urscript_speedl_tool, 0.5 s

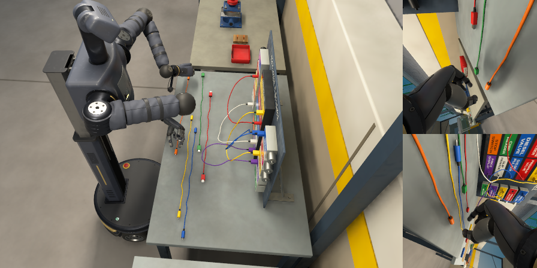R -128 1199 889, -7 57 -82, 100 0 -9, 12, tips 15 28 125, 15 66 125, 6 44 74, -10 41 66, -21 39 59. L -83 1199 1435, 3 58 81, -100 0 3, 13, tips 15 -27 125, 15 -66 125, 6 -44 75, -10 -40 67, -21 -39 60. Base. Camera 1260, 0 78 62, 100 0 0

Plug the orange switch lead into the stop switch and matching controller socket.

speedl(in_tool([0.018, 0.002, 0.011, 0.01, 0.02, 0.00]), a=5) # right
rq_move(223) # right
set_thumb([0.000, 0.000, 0.000]) # right
set_index([0.000, 0.000, 0.000]) # right
set_middle([0.000, 0.000, 0.000]) # right
set_ring([0.000, 0.000, 0.000]) # right
set_little([0.000, 0.000, 0.000]) # right
speedl(in_tool([0.019, 0.000, 0.012, 0.02, 0.00, 0.00]), a=5) # left
rq_move(221) # left
set_thumb([0.000, 0.000, 0.000]) # left
set_index([0.000, 0.000, 0.000]) # left
set_middle([0.000, 0.000, 0.000]) # left
set_ring([0.000, 0.000, 0.000]) # left
set_little([0.000, 0.000, 0.000]) # left
set_base([0.000, 0.000, 0.000])
